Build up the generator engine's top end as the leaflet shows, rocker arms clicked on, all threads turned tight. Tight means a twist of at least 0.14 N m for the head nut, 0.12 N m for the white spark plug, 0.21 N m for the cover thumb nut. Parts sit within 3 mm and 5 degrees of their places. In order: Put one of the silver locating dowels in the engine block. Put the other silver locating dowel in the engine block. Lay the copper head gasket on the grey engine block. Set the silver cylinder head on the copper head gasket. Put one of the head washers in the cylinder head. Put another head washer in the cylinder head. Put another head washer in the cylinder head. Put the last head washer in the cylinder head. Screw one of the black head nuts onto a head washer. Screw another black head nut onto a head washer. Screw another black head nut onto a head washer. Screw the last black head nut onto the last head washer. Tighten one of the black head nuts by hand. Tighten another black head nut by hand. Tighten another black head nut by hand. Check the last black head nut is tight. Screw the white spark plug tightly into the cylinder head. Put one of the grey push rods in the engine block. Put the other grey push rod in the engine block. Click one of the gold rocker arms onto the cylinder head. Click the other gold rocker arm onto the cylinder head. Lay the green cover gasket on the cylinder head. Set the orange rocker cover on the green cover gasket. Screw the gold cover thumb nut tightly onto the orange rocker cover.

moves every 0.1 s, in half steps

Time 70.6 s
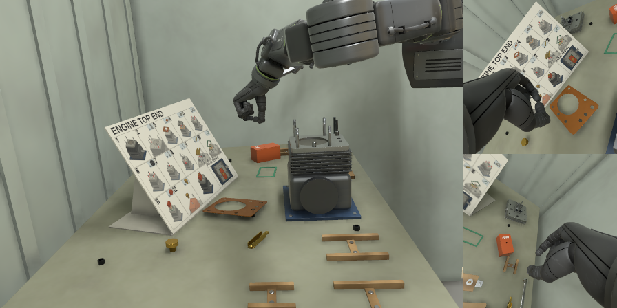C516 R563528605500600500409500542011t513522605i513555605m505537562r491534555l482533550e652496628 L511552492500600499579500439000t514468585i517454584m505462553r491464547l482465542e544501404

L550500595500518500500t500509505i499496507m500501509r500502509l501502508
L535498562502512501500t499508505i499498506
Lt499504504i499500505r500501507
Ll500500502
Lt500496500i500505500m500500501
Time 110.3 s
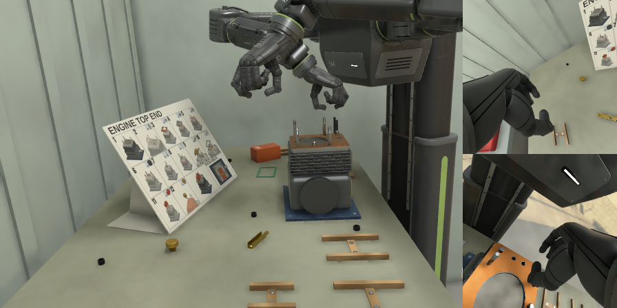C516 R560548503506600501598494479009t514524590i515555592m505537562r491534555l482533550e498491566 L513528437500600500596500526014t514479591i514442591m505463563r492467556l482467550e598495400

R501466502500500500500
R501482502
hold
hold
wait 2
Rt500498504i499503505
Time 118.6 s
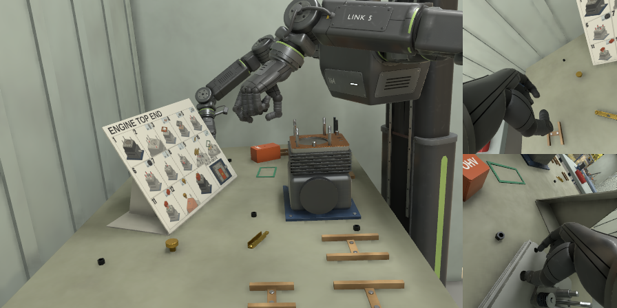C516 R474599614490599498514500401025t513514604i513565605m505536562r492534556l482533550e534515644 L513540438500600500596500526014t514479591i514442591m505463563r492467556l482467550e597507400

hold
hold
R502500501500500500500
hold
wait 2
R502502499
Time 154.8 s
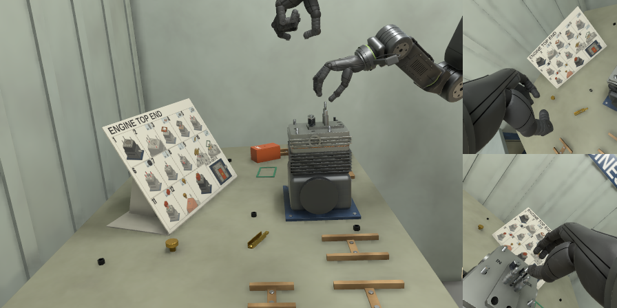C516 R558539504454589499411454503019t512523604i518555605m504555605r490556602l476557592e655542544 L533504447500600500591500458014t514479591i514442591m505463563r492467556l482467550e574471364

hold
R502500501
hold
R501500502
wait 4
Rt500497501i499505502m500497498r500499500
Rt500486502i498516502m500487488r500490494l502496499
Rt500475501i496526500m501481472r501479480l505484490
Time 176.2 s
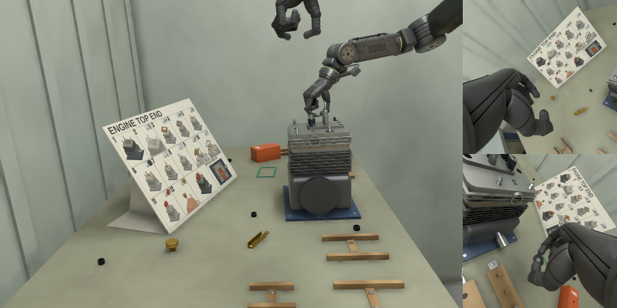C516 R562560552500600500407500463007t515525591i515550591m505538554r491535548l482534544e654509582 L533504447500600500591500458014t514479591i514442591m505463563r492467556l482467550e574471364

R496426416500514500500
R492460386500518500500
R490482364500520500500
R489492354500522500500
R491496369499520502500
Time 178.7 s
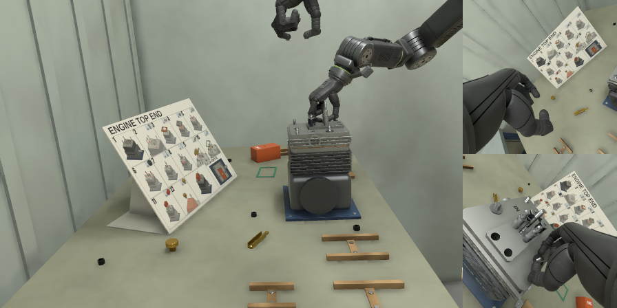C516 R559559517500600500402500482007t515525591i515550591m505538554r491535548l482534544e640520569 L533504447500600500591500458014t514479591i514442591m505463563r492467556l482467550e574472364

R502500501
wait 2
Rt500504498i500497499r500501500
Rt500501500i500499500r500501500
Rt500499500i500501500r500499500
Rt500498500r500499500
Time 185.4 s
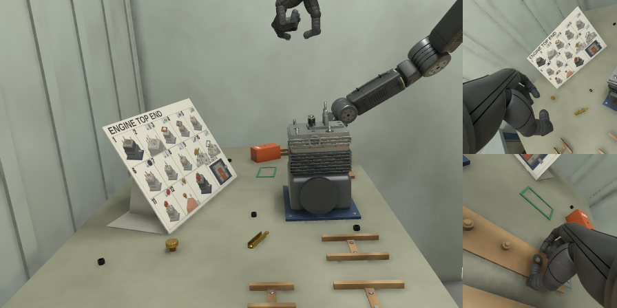C516 R563608577500600499403500526015t514520591i514559592m505537562r492533555l482532549e650526567 L533504447500600500591500458014t514479591i514442591m505463563r492467556l482467550e574471364

hold
Rt500505500i500495500
hold
Ri500495500
Ri501495500
Rt500497500i501495500
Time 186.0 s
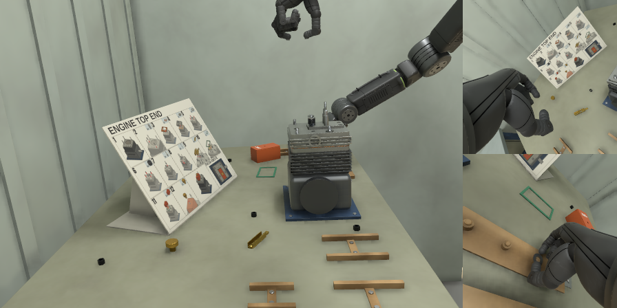C516 R563608577500600499403500526008t514524591i515553592m505536562r492533555l482532549e650526567 L533504447500600500591500458014t514479591i514442591m505463563r492467556l482467550e574471364

Ri501495500
Ri501495500
Ri500495500
Rt500501499i500499499
Rt500504499i500497498m500500499r500500499l500501500
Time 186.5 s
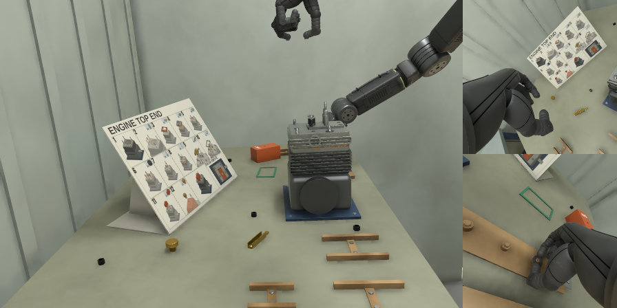C516 R563608577500600499403500526008t514522591i515548592m505537562r492533555l482532550e650526567 L533504447500600500591500458014t514479591i514442591m505463563r492467556l482467550e574471364

Rt501505498i501496497m500500497r500500497l501501498
hold
Rt500504498m500500497
Rm500500497r500500498l500500498
Rr500500498
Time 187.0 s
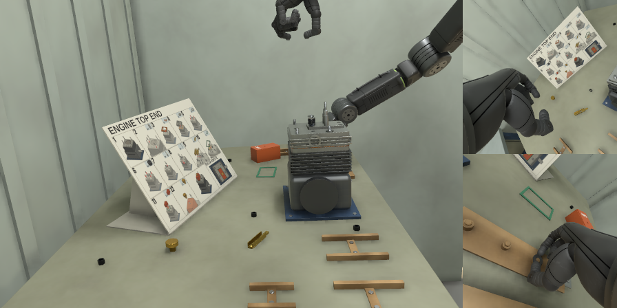C516 R563608577500600499403500526007t515524591i516549592m505537558r492533552l482533547e650526567 L533504447500600500591500458014t514479591i514442591m505463563r492467556l482467550e574471364

hold
Rm500500497r500500498l500500498
hold
hold
R502484501e503490511
R501466498m500501499r500501499l500501499
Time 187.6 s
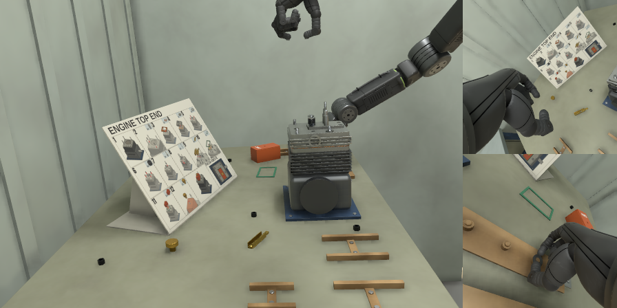C516 R563607577500600499403501526006t515524591i516549592m505537555r492533550l482533545e650526568 L533504447500600500591500458014t514479591i514442591m505463563r492467556l482467550e574471364

R497436489
R492410475
R488382461
R484362454499502502500r500501499
R483350450
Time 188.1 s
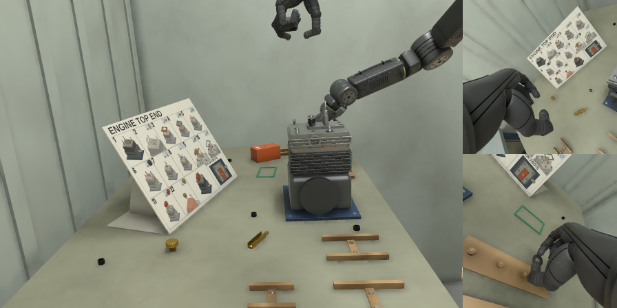C516 R561590573500600500403500526007t515524591i516549592m505538554r492534549l482534544e655521574 L533504447500600500591500458014t514479591i514442591m505463563r492467556l482467550e574471364

R481344449500502500500e496460530
R482342447e482458526
R480346445500502500500e471460521
R479364440
R474390428500502500500
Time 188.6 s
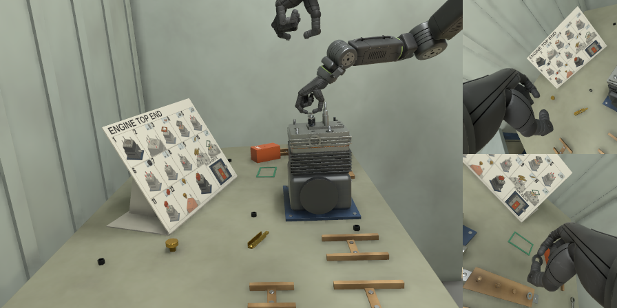C516 R557562563499600500404499528007t515524591i516549592m505538554r492535548l482534544e652514578 L533504447500600500591500458014t514479591i514442591m505463563r492467556l482467550e574471364

R464428405499504498500
R454460381e410506458
R445484360500506500500e392490455
R441494353500506500500e382468455
R443496355500506500500e380452452
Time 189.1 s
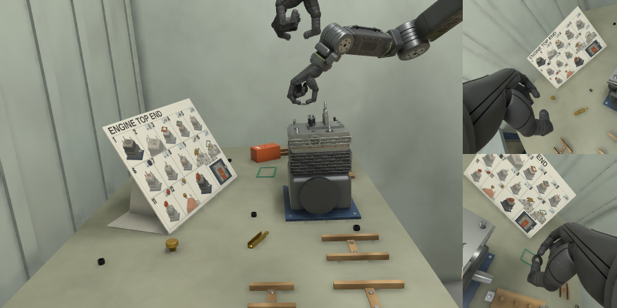C516 R548551539500600500405500531007t515524591i516549592m505538554r492535548l482534544e635512572 L533504447500600500591500458014t514479591i514442591m505463563r492467556l482467550e574472364

R450498368500506500500e388446448
R461498396e409450454
R473498426e433458465
R487498459e460472479
R495496482
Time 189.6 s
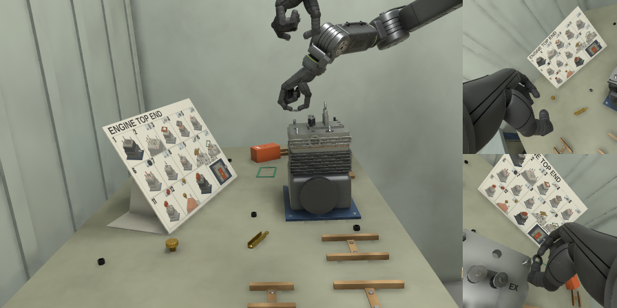C516 R540551519500600500406500533007t515524591i516549592m505538554r492535548l482534544e618504563 L533504447500600500591500458014t514479591i514442591m505463563r492467556l482467550e574472364

hold
R502498499
hold
hold
R501510504
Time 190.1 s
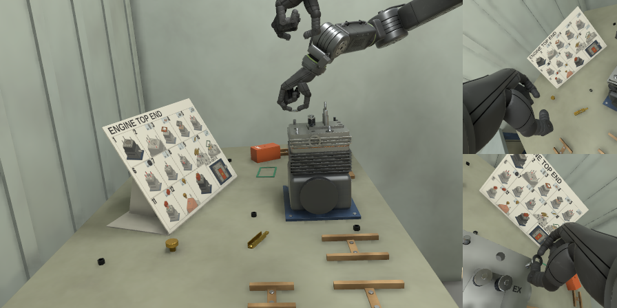C516 R540551518500600500406500533007t515524591i516549592m505538554r492535548l482534544e617503563 L533504447500600500591500458014t514479591i514442591m505463563r492467556l482467550e574471364

R500520506e500498500
R502526507e498494501
R502526507e496492501
R503524503e496496499
R501520502
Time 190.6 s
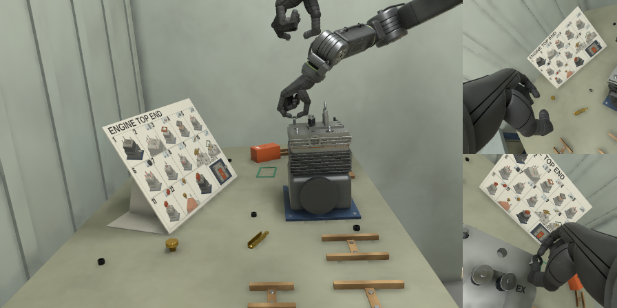C516 R539556518500600500406500533007t515524591i516549592m505538554r492535548l482534544e617502563 L533504447500600500591500458014t514479591i514442591m505463563r492467556l482467550e574471364

R502516501
R502516501
R504516501
R504514501
R504510501
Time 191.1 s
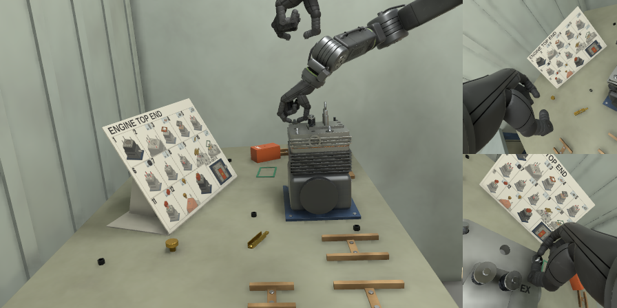C516 R539559519500600500406500533007t515524591i516549592m505538554r492535548l482534544e617503562 L533504447500600500591500458014t514479591i514442591m505463563r492467556l482467550e574471364

hold
hold
hold
hold
hold
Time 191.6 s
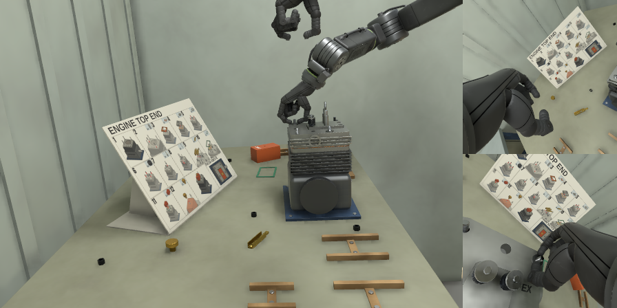C516 R539559519500600500406500533007t515524591i515549592m505538554r492535548l482534544e617504562 L533504447500600500591500458014t514479591i514442591m505463563r492467556l482467550e574471364

hold
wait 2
Rt499502499i500497499
Rt499500500i500499500
Rt500499500i500501500
Rt500498500i500502500
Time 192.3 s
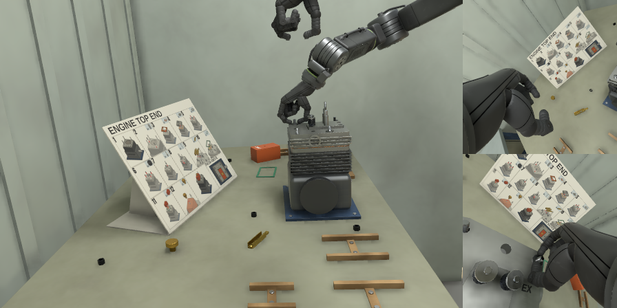C516 R539559519500600500406500533008t514524591i515550592m505538554r492535548l482534544e617504562 L533504447500600500591500458014t514479591i514442591m505463563r492467556l482467550e574471364

Rt500497500i500503500
Rt500495499i499508499m500499503r500499503l500500501
Rt500498499m500500505l501498503
Rm500500505l500499504
Rt500501500m500500505r500500502
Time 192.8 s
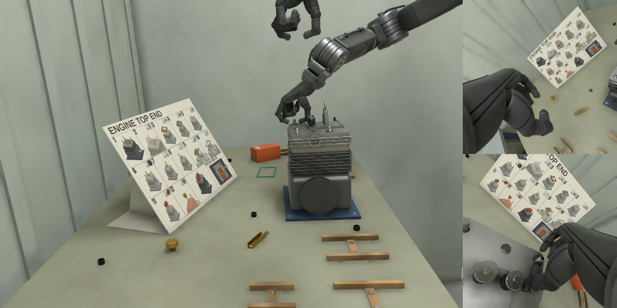C516 R539559519500600500406500533015t514520590i514558592m505537559r492534551l482533547e617504562 L533504447500600500591500458014t514479591i514442591m505463563r492467556l482467550e574471364

Rt500501500m500499504l500500502
Rr500500502
Rl500500501
Rr500500502l500500501
Rl500500501
Rr500500502l501500501
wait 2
R504484501t500499500i500501500
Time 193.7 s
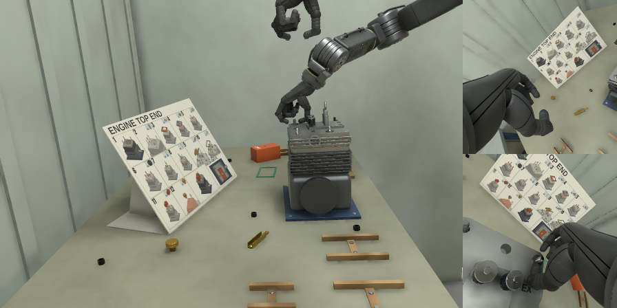C516 R539559519500600500406500533014t514521590i514558592m505536562r492534555l482533550e617504562 L533504447500600500591500458014t514479591i514442591m505463563r492467556l482467550e574471364

R505470504500502500500
R510464517500504500500
R517466536500510500500
R527468568500516500500e527468545
R537468598500524500500e539452561
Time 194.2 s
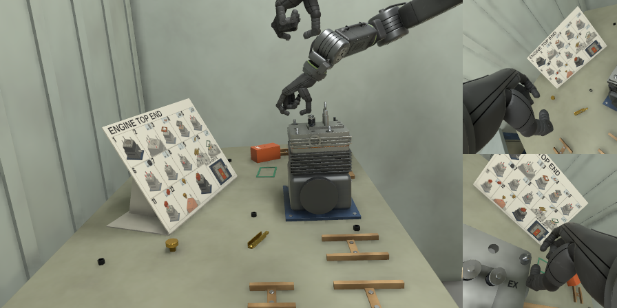C516 R541554523500600500407500537015t514520590i514559592m505536562r492534555l482533550e619501566 L533504447500600501591500458014t514479591i514442591m505463563r492467556l482467550e574471364

R547472623500530500500e547436569
R553476639500534500500e561442571
R557482647500536500500e573458566
R558490649500538500500e580476557
R557502645500536500500e576488546
